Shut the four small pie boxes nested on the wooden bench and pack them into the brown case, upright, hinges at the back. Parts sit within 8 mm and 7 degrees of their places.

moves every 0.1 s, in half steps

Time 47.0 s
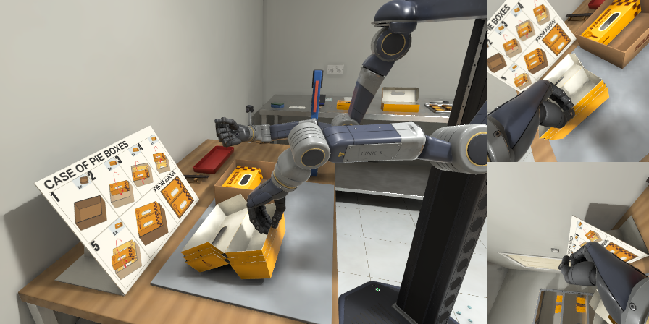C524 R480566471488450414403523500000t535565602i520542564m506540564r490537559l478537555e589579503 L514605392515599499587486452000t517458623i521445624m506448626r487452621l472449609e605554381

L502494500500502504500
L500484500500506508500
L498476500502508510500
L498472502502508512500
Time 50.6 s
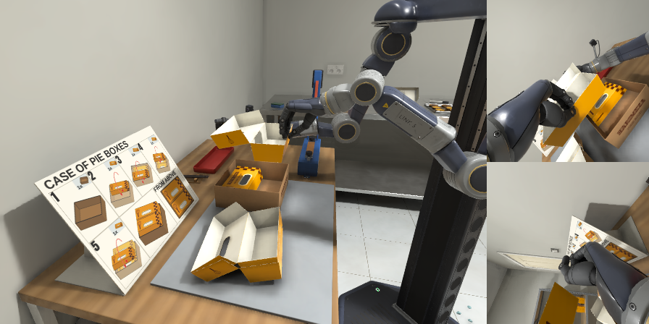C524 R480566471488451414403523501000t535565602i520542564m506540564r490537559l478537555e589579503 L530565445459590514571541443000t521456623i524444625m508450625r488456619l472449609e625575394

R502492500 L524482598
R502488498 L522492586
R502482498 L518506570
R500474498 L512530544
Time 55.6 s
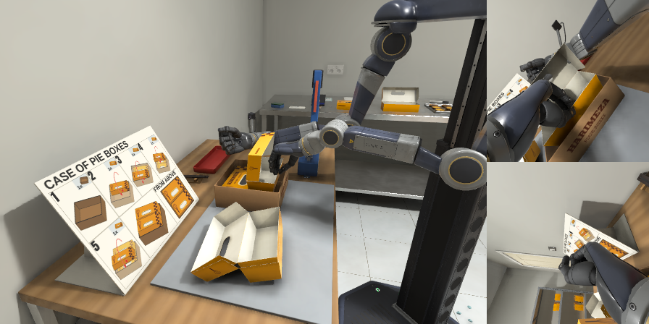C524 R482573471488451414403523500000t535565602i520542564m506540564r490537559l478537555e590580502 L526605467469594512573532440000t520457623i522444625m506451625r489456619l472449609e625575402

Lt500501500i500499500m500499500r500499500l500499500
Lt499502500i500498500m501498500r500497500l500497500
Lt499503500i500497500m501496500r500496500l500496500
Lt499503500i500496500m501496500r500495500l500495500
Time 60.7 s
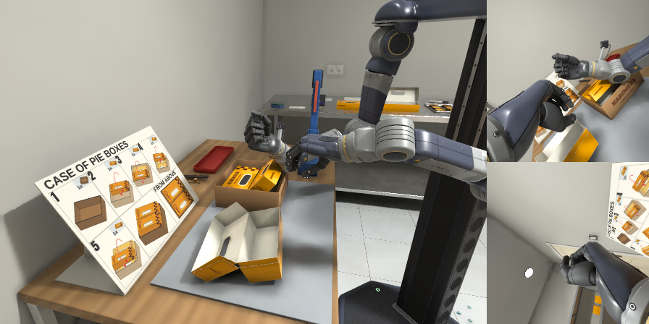C524 R508552439509424435401490498000t535565602i520542564m506540564r490537559l478537555e602583497 L534580415461587532567550445012t515467624i521440625m504440625r488439621l472438609e639580389

R468500510e470494490
R478498506e478496490
R488498504e486498492
R496498502
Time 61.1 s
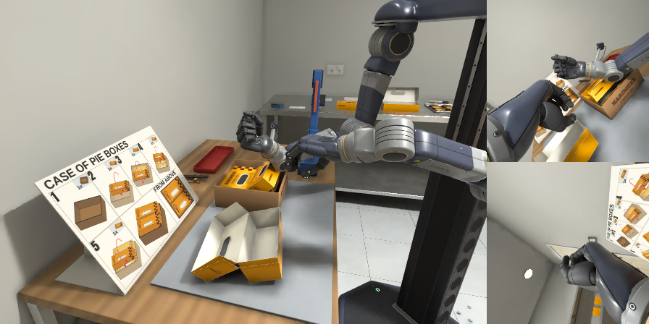C524 R504552440509424435401490498000t535565602i520542564m506540564r490537559l478537555e597582495 L534580415461587532567550445012t515467624i521440625m504440625r488439621l472438609e639580389

hold
hold
hold
hold
hold
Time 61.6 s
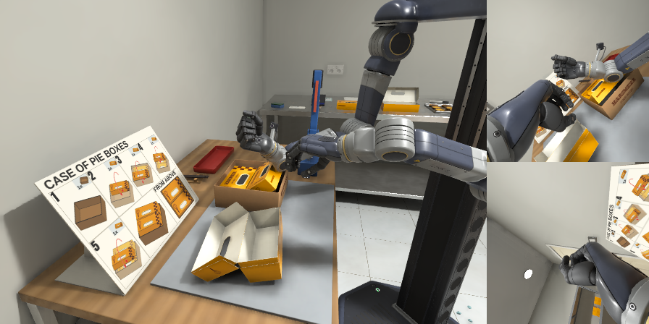C524 R503552440509424435401490498000t535565602i520542564m506540564r490537559l478537555e597582495 L534580415461587532567550445012t515467624i521440625m504440625r488439621l472438609e639580389

R502478504
R496462510e502500492
R472474518502500500500e482496484
R448498522502500498500e458488480
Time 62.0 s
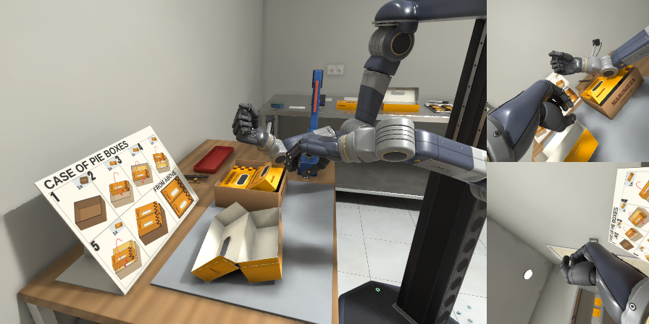C524 R499547443509425435401490498000t535565602i520542564m506540564r490537559l478537555e596582494 L534580415461587532567550445012t515467624i521440625m504440625r488439621l472438609e639580389

R438510524502500498500e446484478
R442516522504500498500e448480480
R460526518e458482486
R478536514e468484488
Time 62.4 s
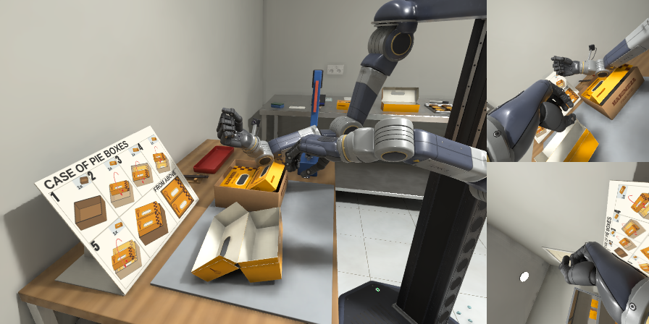C524 R488552447508426433400491497000t535565602i520542564m506540564r490537559l478537555e586578490 L534580415461587532567550445012t515467624i521440625m504440625r488439621l472438609e639580389

R492542510e474488488
R498542506e478488492
R502538502e482490496
R504530500e486490498
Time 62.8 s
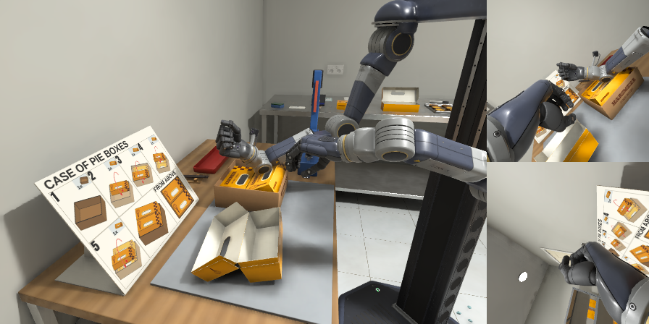C524 R487561449508426433400492498000t535565602i520542564m506540564r490537559l478537555e581576488 L534580415461587532567550445012t515467624i521440625m504440625r488439621l472438609e639580389

R506524500e488492498
R506518500e490494498
R504508500500500500500e494496500
Re496496500
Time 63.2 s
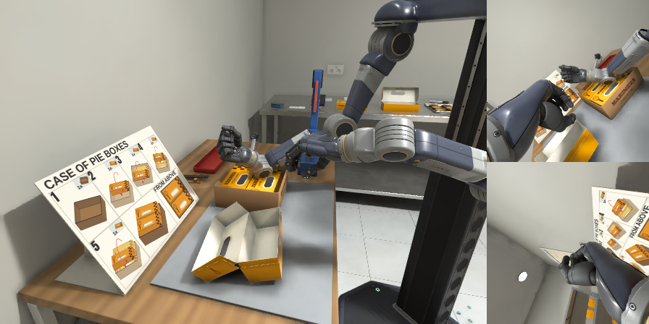C524 R487565449508426433400492498000t535565602i520542564m506540564r490537559l478537555e579575488 L534580415461587532567550445012t515467624i521440625m504440625r488439621l472438609e639580389

hold
hold
R510500498
R516500496
R518500496
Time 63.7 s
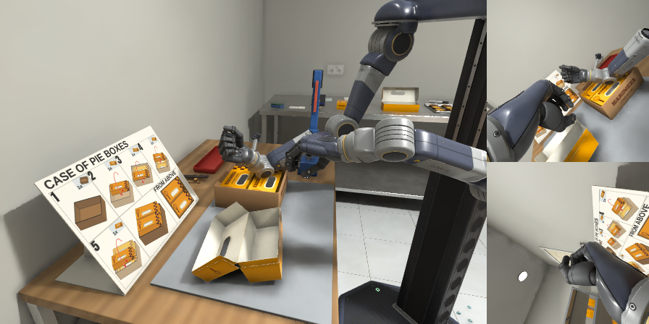C524 R489565448508426433400491498000t535565602i520542564m506540564r490537559l478537555e581576488 L534580415461587532567550445012t515467624i521440625m504440625r488439621l472438609e639580389

R518500496
R514500498
hold
hold
R502500500
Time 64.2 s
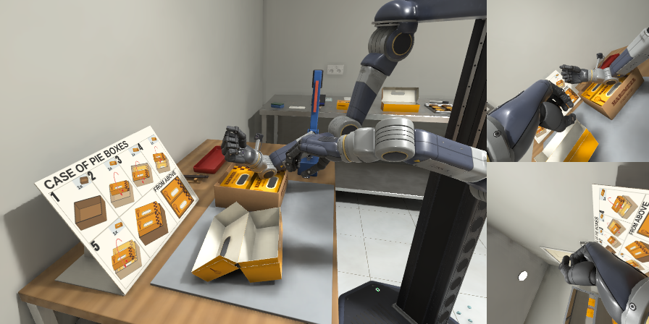C524 R491565448508426433400492498000t535565602i520542564m506540564r490537559l478537555e584577488 L534580415461587532567550445012t515467624i521440625m504440625r488439621l472438609e639580389

R500496498502500498500 L500500498500498498500t500505500i500495500m500495500r500495500l500495500
R492480498508500492500 L488508484494492488500e482490484
R486464502514500486500 L476518470490486476500
R482464530518502482500 L472522462488482472500
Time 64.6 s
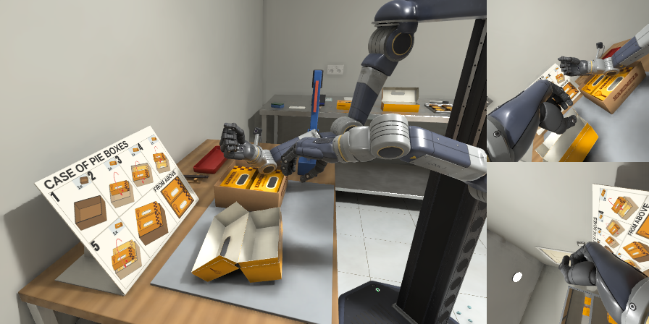C524 R489561447504429429400498497000t535565602i520542564m506540564r490537559l478537555e587579489 L531582411468591526574541447021t515471624i521435625m504435625r488434621l472433609e635578386

R482476558522502478500 L472524464486482470500l500499500
R482492576524500478500 L470524464486482470500
R480506580522500478500 L470524464486482472500
R474524576520500480500 L470524464486482472500
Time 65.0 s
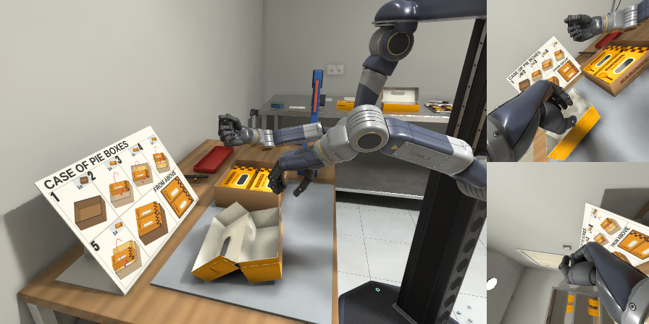C524 R483560462492443418401515499000t535565602i520542564m506540564r490537559l478537555e591580496 L525588402487598514588518455022t515472624i521435625m504435625r488434621l472432609e624572382

R474536566518500484500 L470524462486482470500
R486526538512500490500 L468526462488480470500
R498506512504500496500 L472524464488482474500
L486512478492490484500
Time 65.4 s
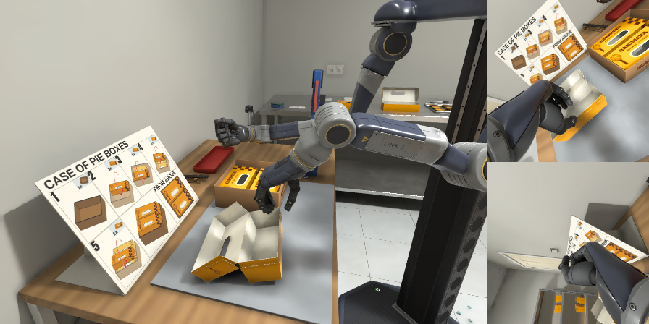C524 R479566471488451414403523500000t535565602i520542564m506540564r490537559l478537555e588579499 L518594394508600504594493467022t515472624i521435625m504435625r488434621l472432609e613562380

R504496498 L498502492
hold
hold
hold
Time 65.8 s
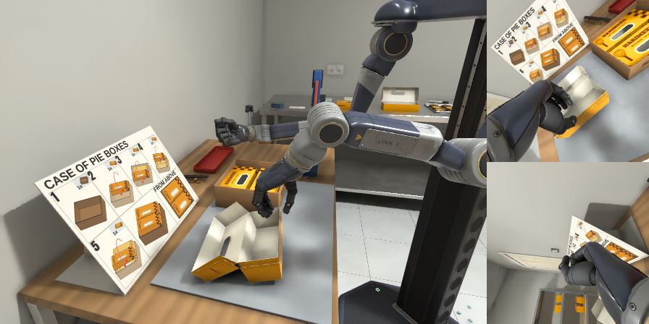C524 R479566471488451414403523500000t535565602i520542564m506540564r490537559l478537555e588579499 L518595393511599503595491469022t515472624i521435625m504435625r488434621l472432609e611561380

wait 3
R504498498
hold
R502498498
hold
hold
L504520500
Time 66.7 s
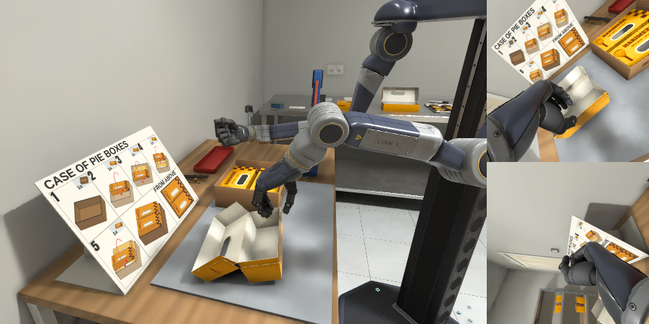C524 R479566471488451414403523500000t535565602i520542564m506540564r490537559l478537555e588579499 L518595393511599503595491469022t515472624i521435625m504435625r488434621l472432609e611561380

L504540498
L504544498
L504538498
L506530500
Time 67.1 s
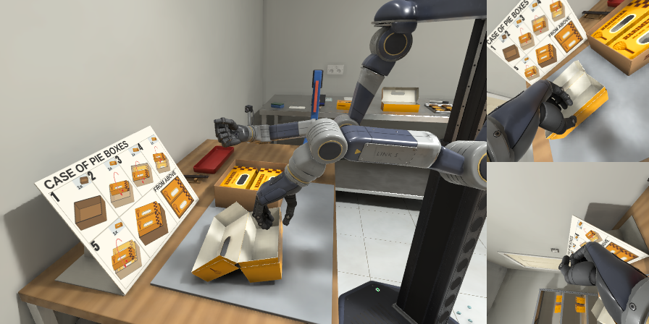C524 R479566470488451414403523500000t535565602i520542564m506540564r490537559l478537555e588579499 L518604393511599503595491469022t515472624i521435625m504435625r488434621l472432609e613563381

L508524500
L510522498
L510522498
L506512498
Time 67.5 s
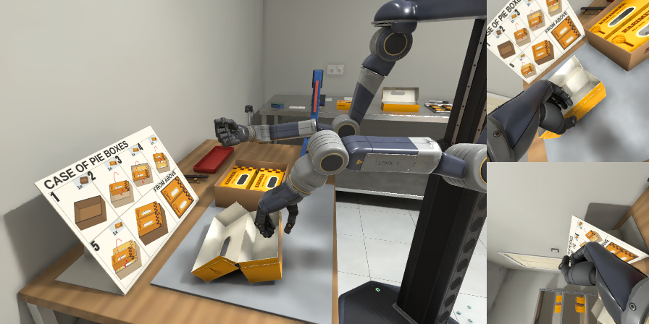C524 R479566471488451414403523500000t535565602i520542564m506540564r490537559l478537555e588579499 L519609393511599503595491469022t515472624i521435625m504435625r488434621l472432609e615565382

hold
hold
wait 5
Lt500496500i500504500m500505500r500504500l500506500
hold
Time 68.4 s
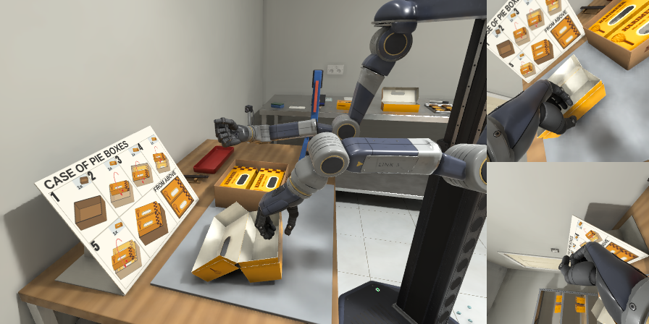C524 R479566471488451414403523500000t535565602i520542564m506540564r490537559l478537555e588579499 L519610393511599503595491469020t515471624i521435625m504436625r488435621l472433609e615565382

Lt500496500i500504500m500505500r500504500l500506500
Lt500496500i500504500m500505500r500505500l500506500
Li500504500m500505500l500506500
Lt500496500i500504500m500505500r500505500l501506500
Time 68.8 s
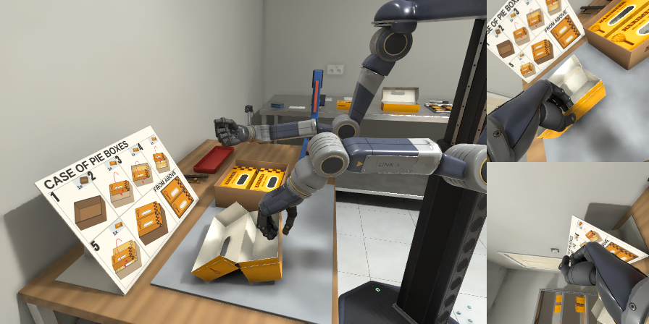C524 R479566471488451414403523500000t535565602i520542564m506540564r490537559l478537555e588579499 L519610393511599503595491469009t515466624i521441625m504443626r488441621l472442610e615565382

Lt500496500i500504500m500506500r500505500l501505500
Lt500496500i500505500m500505500r500505500
Lt500496500i500505500r500505500
Lt500496500i500505500r500504500
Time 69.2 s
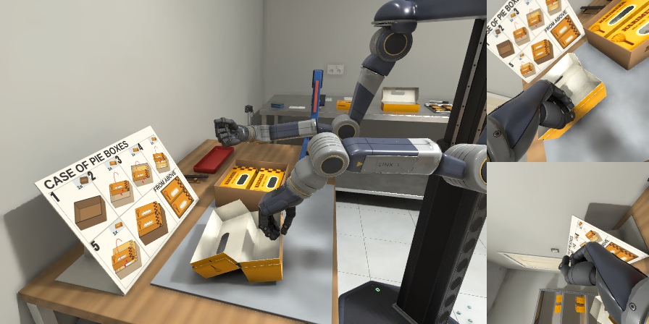C524 R479566471488451414403523500000t535565602i520542564m506540564r490537559l478537555e588579499 L519610393511599503595491469000t515462624i521445626m504448626r488447622l473447610e615565382

Lt500494498i499503499m500503499r500506500l500504500
Lt502480491i499510495m500506496
Lt504468483i498517491m501509494
Lt505466481i498519490m501510494
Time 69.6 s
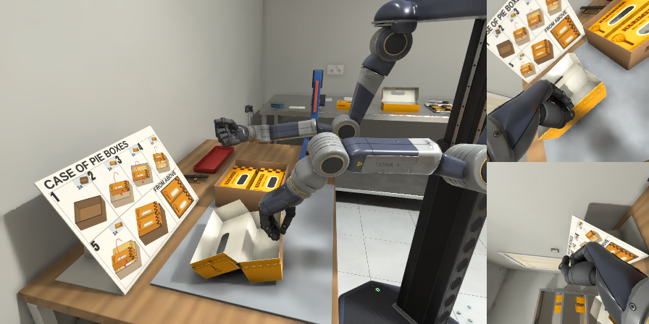C524 R479566471488451414403523500000t535565602i520542564m506540564r490537559l478537555e588579499 L519610393511599503595491469000t516459623i521446625m504449625r488452622l473450610e615565382

Lt504468482r501506497
L502492500500502504500m500511495
L500480500500504508500
L498474500500506512500
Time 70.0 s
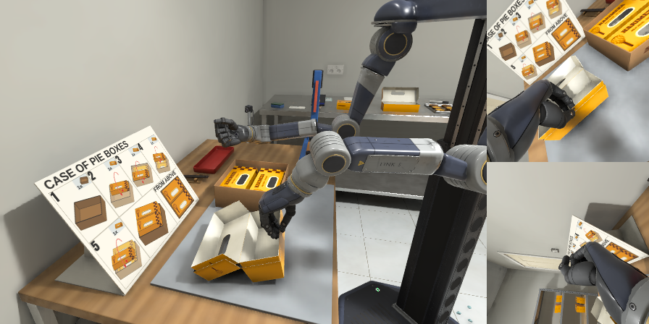C524 R479566470488451414403523500000t535565602i520542564m506540564r490537559l478537555e588579499 L519608393508600503594494467000t517459623i524446625m506449625r488453622l473451610e615565382

L498472500500508512500
L500478500500506510500
L500488500
hold
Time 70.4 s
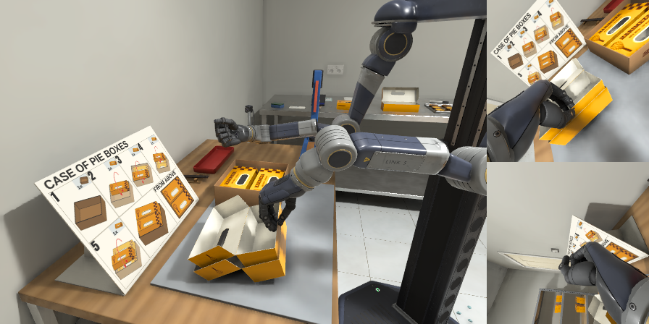C524 R479566471488451414403523500000t535565602i520542564m506540564r490537559l478537555e588579499 L518604393501600502593500464000t518458623i524446625m506449625r488453622l473451610e617566381

hold
Lt501469483i496520490m499511494
hold
hold
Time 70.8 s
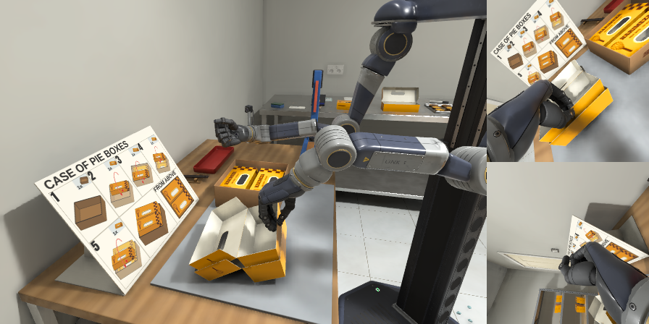C524 R479566471488451414403523500000t535565602i520542564m506540564r490537559l478537555e588579499 L517604393501600502593500464000t517458623i520446625m506449625r488453621l473451610e617566381

hold
hold
hold
L498474498502502506500
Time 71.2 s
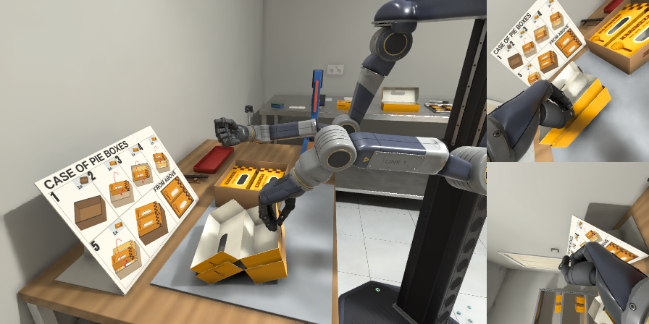C524 R479566471488451414403523500000t535565602i520542564m506540564r490537559l478537555e588579499 L517604393501600502593500464000t516458623i519446625m505450625r488454621l473451610e617566381

L494450498506504514500
L498442498510504524500t501470484i500522490
L504446500514502530500
L508450498514500532500
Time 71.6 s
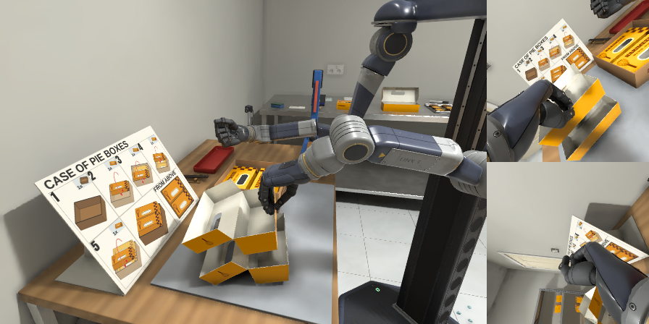C524 R479566471488451414403523500000t535565602i520542564m506540564r490537559l478537555e588579499 L516591393482598511590521463000t517458623i521445626m505450625r488454621l473451610e620569381

L506454496514500532500
L506472498510502520500
hold
L500498500500500500500
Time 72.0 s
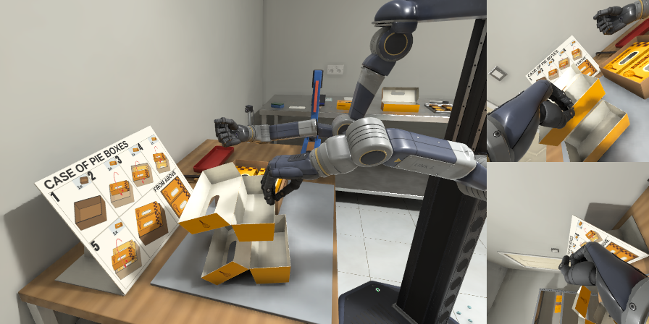C524 R479566470488451414403523500000t535565602i520542564m506540564r490537559l478537555e588579499 L516586393471594516587533463000t517458623i522445626m505450625r488454621l473451610e625572382

hold
hold
hold
L516476536498506504500
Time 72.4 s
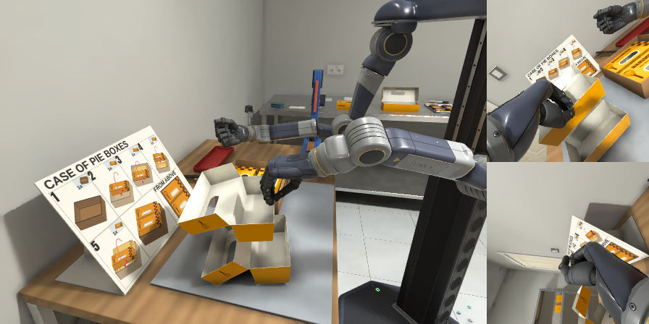C524 R479566470488451414403523500000t535565602i520542564m506540564r490537559l478537555e588579499 L516586393471594516587533463000t517458623i522445626m505450625r488454621l473451610e625572381

R504498498 L528452574498512510500
L532444588496514510500
L532446586496514510500t499470484i498522488
R502498498 L530450588498514510500
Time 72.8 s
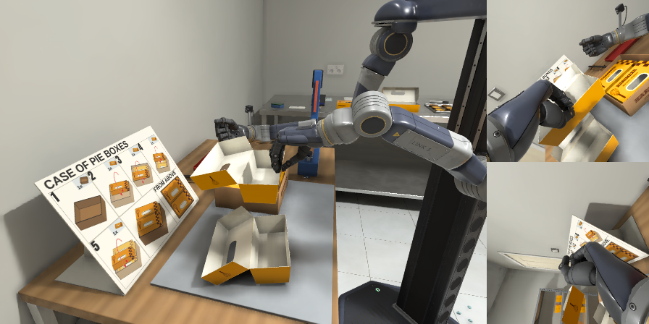C524 R479566470488450414403523500000t535565602i520542564m506540564r490537559l478537555e588579499 L522574413465592516580538453000t517458623i521445626m505450625r488454621l473451610e627574385

L528456588498514508500
L526462590498510506500
L526468594
R504496498 L526474598500502502500
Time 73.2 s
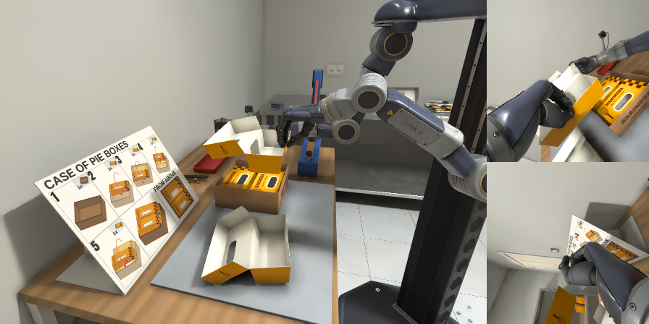C524 R479566470488451414403523500000t535565602i520542564m506540564r490537559l478537555e588579499 L527567433463591517576540448000t517458623i520445625m505450625r488454621l473451610e626574389

L524478600
R502496498 L522482600
R502494500 L522484600
R502488500 L522490590
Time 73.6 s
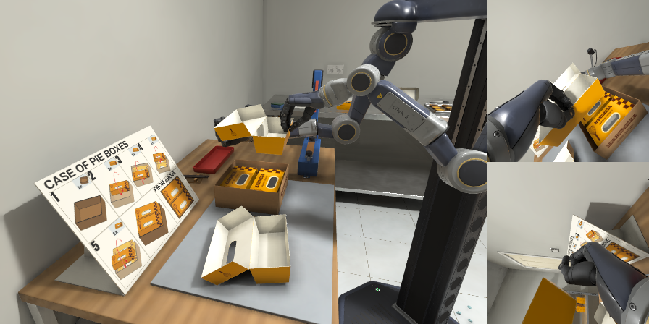C524 R479565470488450414403523500000t535565602i520542564m506540564r490537559l478537555e588579499 L532563455463591517575540448000t517458623i520445625m505450625r488454621l473451610e622573396

R502484500 L520502576
R500476498 L514524550t499471485i499523489
R500466498 L508546526
R504456498 L504562510
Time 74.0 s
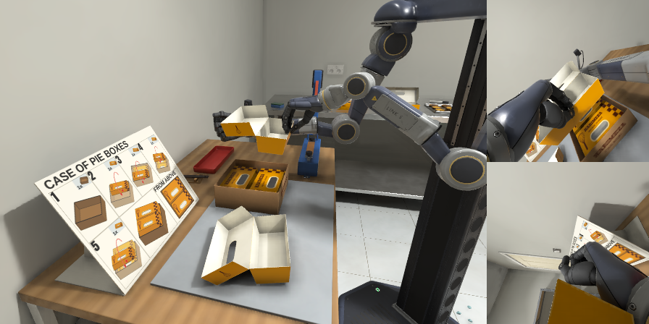C524 R478560470488450414403523500000t535565602i520542564m506540564r490537559l478537555e588579499 L534568465463591517575540448000t516458623i521445625m505450625r488454621l473451610e623574400

R510452498 L498566502
R510456498e502500510 L490560502
R502464500 L478550506
R480476506 L460534510
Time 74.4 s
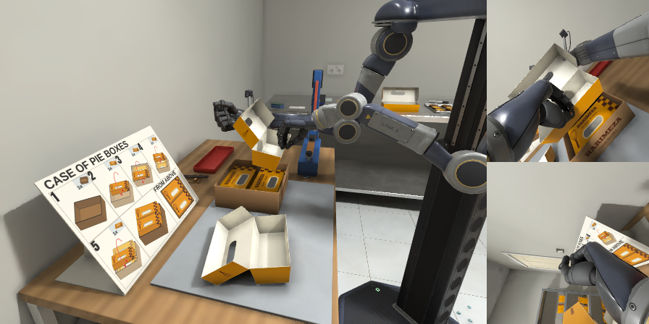C524 R479551470488451414403523500000t535565602i520542564m506540564r490537559l478537555e588579500 L530583466463591518575540448000t516459623i521446625m505450625r488455620l473451610e627576400

R460488510 L444520514t498470484r500502499
R448494512 L436514516
R446496514 L436512516
R448494514 L438508516
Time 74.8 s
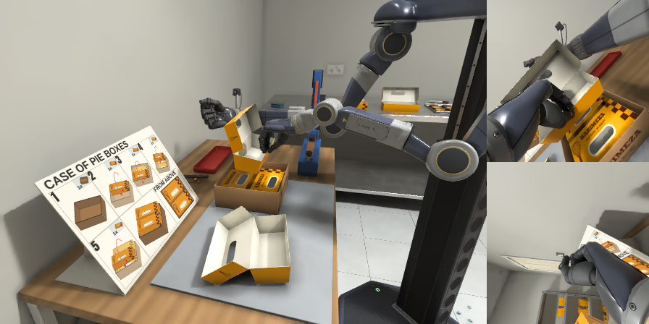C524 R467550473488450414403523500000t535565602i520542564m506540564r490537559l478537555e578574502 L515587470463591517575540448000t516459623i521446625m505450625r487455621l473451610e617570403

R450494512 L438508516
R450494512 L438508516
R454494512 L442508514
R472496506 L466502510
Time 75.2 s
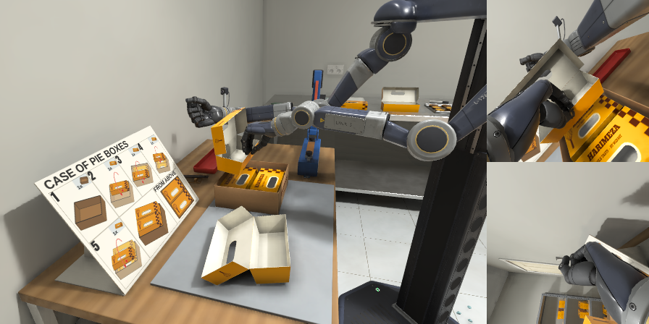C524 R456549476488450414403523500000t535565602i520542564m506540564r490537559l478537555e565566504 L502589474463591517575540448000t516459623i521446625m505450625r487455621l473451610e606560408

L490498502
hold
hold
hold
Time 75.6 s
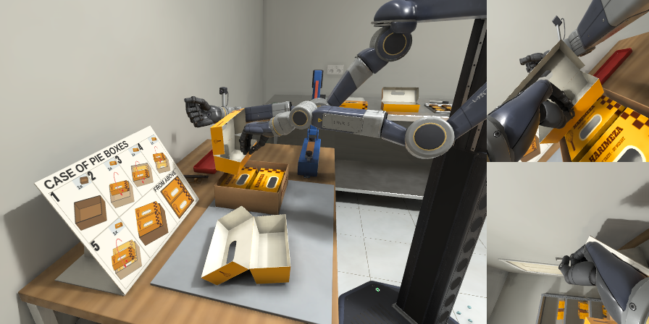C524 R455549476488451414403523500000t535565602i520542564m506540564r490537559l478537555e564565504 L501589474463591518575541448000t516459623i521446625m505450625r487455621l473451610e605559408

hold
hold
L504498500
R504496500 L504498502500500498500
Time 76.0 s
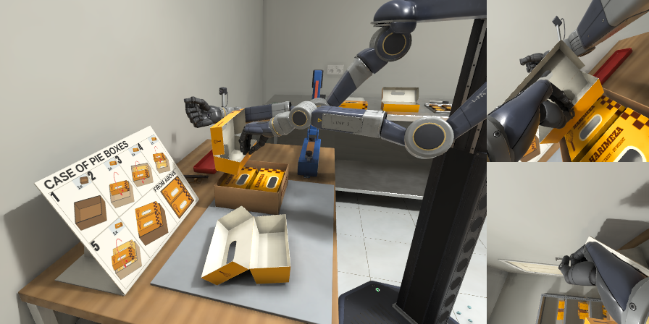C524 R455550476488450414403523500000t535565602i520542564m506540564r490537559l478537555e564564504 L501589474463591518575540448000t516459623i521446625m505450625r487455621l473451610e605559408

R508498510 L502498512494496488500
R510504518 L500500520488494480500
R508518516 L502508518490496484500
R506530510 L502520510496496492500
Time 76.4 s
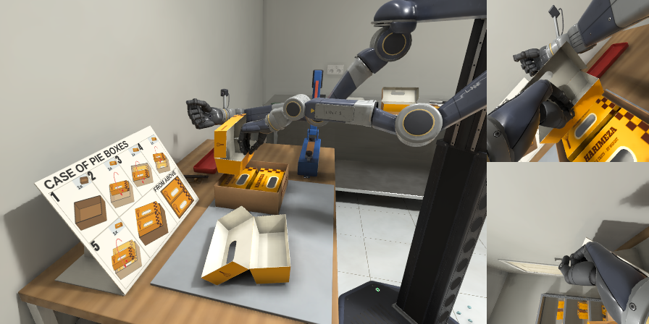C524 R456553479488450414403523500000t535565602i520542564m506540564r490537559l478537555e564564505 L501591477473596511581528448000t516459623i521446625m505450625r487455621l473451610e601552414

R504538502 L504526502498498498500
R504538496 L504524498
R506524494 L504514498
hold
